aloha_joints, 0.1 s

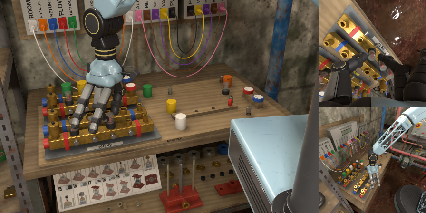R joints -33 49 11 94 -9 39 -102, 592 477 116, -4 3 -100, -85 52 5, 28, tips 0 -27 176, 30 125 156, 0 24 178, -30 125 156. Torso joints 589. Camera -328 396 630, 88 -7 -48, -9 -100 -2
[-0.584, 0.848, 0.185, 1.642, -0.150, 0.677, -1.772, 0.18, 0.000, -0.027, 0.176, 0.030, 0.125, 0.156, 0.000, 0.024, 0.178, -0.030, 0.125, 0.156, 0.589]

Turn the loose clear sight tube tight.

[-0.553, 0.860, 0.229, 1.637, -0.202, 0.686, -1.903, 0.18, 0.000, -0.027, 0.176, 0.030, 0.125, 0.156, 0.000, 0.024, 0.178, -0.030, 0.125, 0.156, 0.589]
